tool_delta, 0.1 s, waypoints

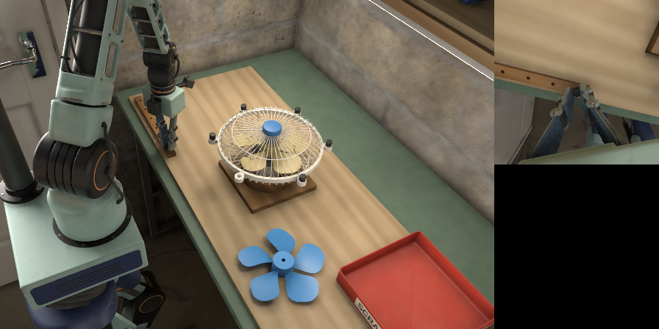R -180 860 953, 0 100 0, 85 0 -53, 14. Base. Camera 913, 4 70 71, 100 -5 0

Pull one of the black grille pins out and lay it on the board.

R500500508500500500486 B500501500
